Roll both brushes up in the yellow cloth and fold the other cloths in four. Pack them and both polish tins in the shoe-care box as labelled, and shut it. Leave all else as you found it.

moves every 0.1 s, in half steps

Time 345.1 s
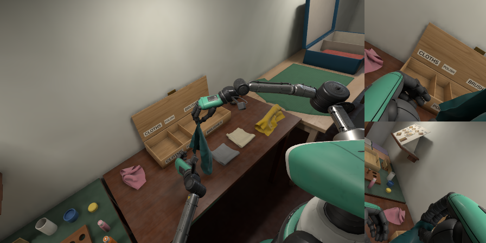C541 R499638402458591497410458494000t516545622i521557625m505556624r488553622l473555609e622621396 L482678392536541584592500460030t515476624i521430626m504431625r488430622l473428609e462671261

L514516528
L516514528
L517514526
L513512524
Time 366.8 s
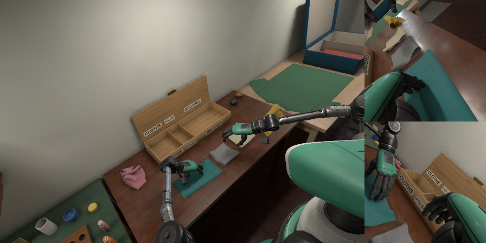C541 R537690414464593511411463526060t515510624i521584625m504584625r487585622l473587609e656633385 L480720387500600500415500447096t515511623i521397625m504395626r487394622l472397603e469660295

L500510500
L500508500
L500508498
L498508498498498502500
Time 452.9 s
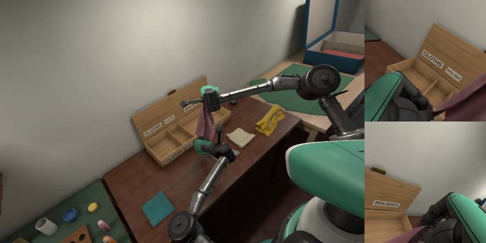C541 R509633429501591542502458591000t515546622i521556626m504553624r488550622l472552609e593591379 L497678417503547588600500497000t512460625i518450625m504453626r488453622l473451610e477664303

R502500500500484500500 L489492495496516501500
R502498498500478500500 L481488492495522503500e464482469
R501500496500472500500 L482486490493526503500
R500500498500468500500 L478484489491530502500
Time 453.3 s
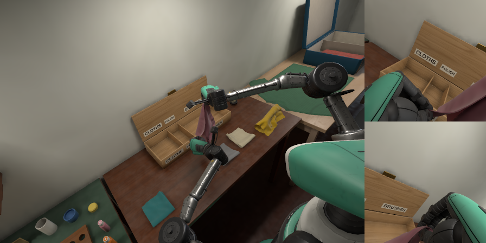C541 R509633429494591542486458590000t515546622i521556626m504553624r488550622l472552609e600591381 L494676415516551584598501481000t512460625i518450625m504453626r488453622l473451610e471661298

R502500498498466500500 L476484490491532502500
R504500499498466500500t503514494 L476482490493534505500
R502502498498464500500e553510512 L474484488492536506500e466466459
R502502500498464500500m500497499 L474482486490536506500m501506496
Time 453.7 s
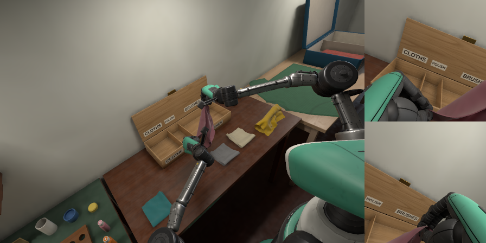C541 R509634429486591538467459585000t514546622i521555625m504553624r488550622l472552609e610594384 L490673413531556577592502461000t512460625i518450625m504452626r488453622l473451610e464656290

R502500500498464500500 L473482486490536508500
R502502500498466500500i500488495 L474482488492534508500
R500502498500468500500 L474484488492532508500
R500504500500472500500 L474484488491528510500
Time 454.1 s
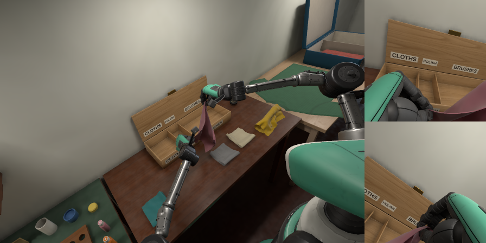C541 R508634428478592533447460575000t514546622i522555625m504554624r488550622l472552609e618597387 L486670410545562564580504440000t512460625i518450625m504452626r488453622l473451610e460649283

R500502500498474500500e523512505 L474484486491526510500
R498504498498478500500 L474484486491524510500
R497506497498480500500 L475486484493522513500
R495510495498482498500 L477484484493522515500
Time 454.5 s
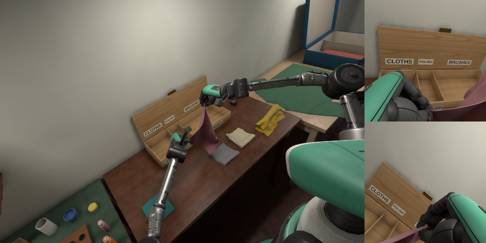C541 R508636428473592527434461565000t514546622i522554625m504554624r488550622l472552609e622600388 L480667406549570551567507426000t512459625i518450625m504452626r488453622l473451610e458642280

R493512494498482498500i498489496 L475486484492520517500e495472493
R493514494498482500500 L475484484494520517500
R493516494498484500500 L473484482494518519500
R489516493498486500500r500499500 L475484482494518519500
